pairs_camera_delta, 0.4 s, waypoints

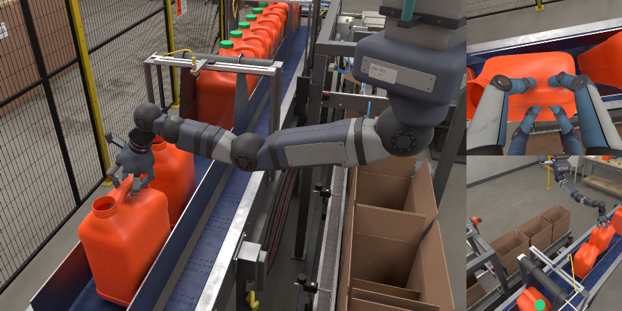R -297 83 1186, -34 71 61, 89 4 45, 36, tips 0 -29 145, 25 -6 144, -4 24 144, -21 9 145. Base. Camera 1538, -1 -84 -55

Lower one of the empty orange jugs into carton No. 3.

position x=-1 y=-4 z=-4 rotation rx=-0.1 ry=+0.1 rz=+0.0 grip=-15 thumb thumb_x=+0 thumb_y=+25 thumb_z=-12 index index_x=-30 index_y=+20 index_z=-18 middle middle_x=+8 middle_y=-29 middle_z=-17 ring ring_x=+36 ring_y=-24 ring_z=-26 | base forward=+0 left=+0 turn_left=+0.0
